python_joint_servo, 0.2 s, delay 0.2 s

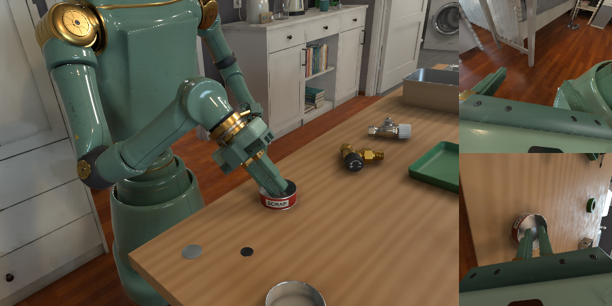R joints 37 19 -14 111 51 -105 137, 613 -232 829, 66 9 -75, 75 9 66, 13. L joints -9 47 -30 106 121 -33 77, 306 150 624, 32 -84 -45, -95 -28 -15, 110. Torso joints 217. Camera 852 -707 1168, -52 73 -45, 83 55 -8
right.servo_j([0.640, 0.336, -0.240, 1.942, 0.892, -1.834, 2.394])
right.gripper.move(0.013)
left.servo_j([-0.163, 0.818, -0.531, 1.846, 2.110, -0.569, 1.337])
left.gripper.move(0.110)
torso.move(0.217)

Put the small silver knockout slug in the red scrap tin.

right.servo_j([0.658, 0.326, -0.165, 2.149, 1.112, -2.184, 2.586])
right.gripper.move(0.035)
